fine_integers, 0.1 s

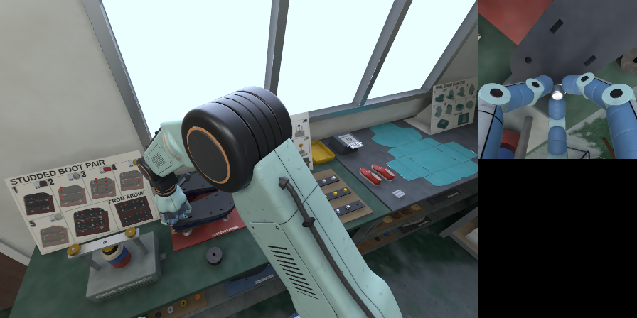R 467 250 152, 0 0 -100, -97 -24 0, 12, tips 0 -13 146, 12 7 146, -12 7 146. Base. Camera 47 181 767, 69 -26 -68, -35 -94 0
46737,24995,15210,-24759,19283,44,1158,0,-1342,14624,1199,672,14607,-1240,691,14627,0,0,0

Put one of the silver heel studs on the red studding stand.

46757,24998,14952,-24753,19282,39,0,0,-511,14235,157,33,14058,-155,80,14041,-7,-2,0
